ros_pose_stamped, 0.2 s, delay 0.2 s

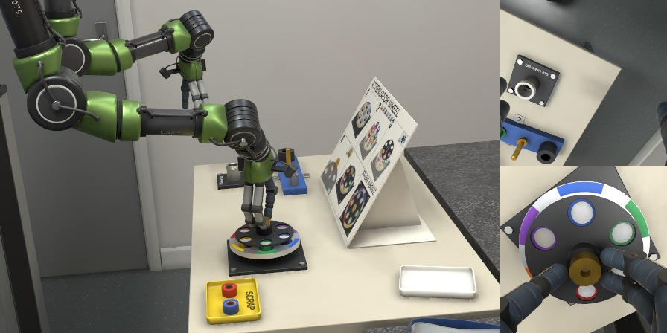R 497 -55 88, 0 -1 -100, -39 -92 1, 29, tips 0 -23 144, 12 23 147, -12 22 146. L 309 457 186, 0 0 -100, -43 90 0, 126, tips 0 75 145, 12 -74 147, -12 -74 147. Base. Camera 569 -1539 743, -6 94 -34, 100 4 -7
right_pose: {position: {x: 0.4973, y: -0.0545, z: 0.0880}, orientation: {x: 0.980, y: -0.199, z: 0.002, w: 0.006}}
right_gripper: {position: 0.0288}
right_thumb: {thumb_x: 0.0000, thumb_y: -0.0230, thumb_z: 0.1444}
right_index: {index_x: 0.0115, index_y: 0.0234, index_z: 0.1466}
right_middle: {middle_x: -0.0115, middle_y: 0.0223, middle_z: 0.1459}
left_pose: {position: {x: 0.3086, y: 0.4573, z: 0.1860}, orientation: {x: -0.223, y: 0.975, z: -0.001, w: 0.001}}
left_gripper: {position: 0.1261}
left_thumb: {thumb_x: 0.0000, thumb_y: 0.0752, thumb_z: 0.1454}
left_index: {index_x: 0.0115, index_y: -0.0741, index_z: 0.1465}
left_middle: {middle_x: -0.0115, middle_y: -0.0741, middle_z: 0.1465}
base: {forward: 0.0000, left: 0.0000, turn_left: 0.000}

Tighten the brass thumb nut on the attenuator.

right_pose: {position: {x: 0.4964, y: -0.0539, z: 0.0885}, orientation: {x: 0.939, y: 0.343, z: -0.001, w: 0.001}}
right_gripper: {position: 0.0356}
right_thumb: {thumb_x: 0.0000, thumb_y: -0.0267, thumb_z: 0.1455}
right_index: {index_x: 0.0115, index_y: 0.0256, index_z: 0.1466}
right_middle: {middle_x: -0.0115, middle_y: 0.0251, middle_z: 0.1463}
left_pose: {position: {x: 0.3086, y: 0.4572, z: 0.1860}, orientation: {x: -0.223, y: 0.975, z: -0.001, w: 0.001}}
